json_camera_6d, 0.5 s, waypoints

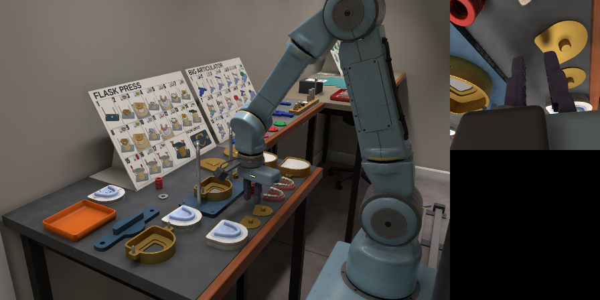R 62 116 977, 0 94 35, 76 23 -61, 20. Camera 483, 0 -94 -35
{"arm": {"position": [0.062, 0.116, 0.977], "rotation": [0.648, -0.265, 0.714, 0.762, 0.229, -0.606], "gripper": 0.020}}

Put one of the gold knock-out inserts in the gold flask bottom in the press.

{"arm": {"position": [0.070, 0.115, 0.969], "rotation": [0.624, -0.271, 0.733, 0.781, 0.220, -0.584], "gripper": 0.020}}
